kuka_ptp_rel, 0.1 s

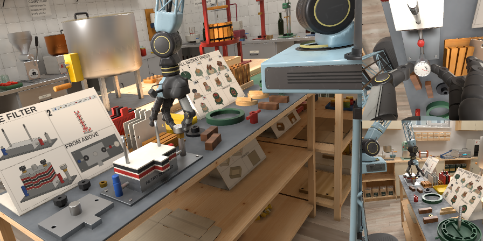R joints -25 33 -4 132 8 15 29, 496 168 121, 0 0 -100, 97 -26 0, 37, tips 0 -32 176, 30 109 169, 0 28 178, -30 110 168. Torso joints 659. Base. Camera -110 1036 472, 54 -79 -30, -84 -52 -13

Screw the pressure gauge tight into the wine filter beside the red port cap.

PTP_REL {A1 -1.96, A2 0.09, A3 -2.20, A4 0.13, A5 4.58, A6 0.26, A7 6.83}
GRIP(22.3)
SET_index({index_x 0.0, index_y -2.7, index_z 1.7})
SET_middle({middle_x 0.0, middle_y 1.1, middle_z 0.1})
SET_ring({ring_x 0.0, ring_y -2.7, ring_z 1.7})
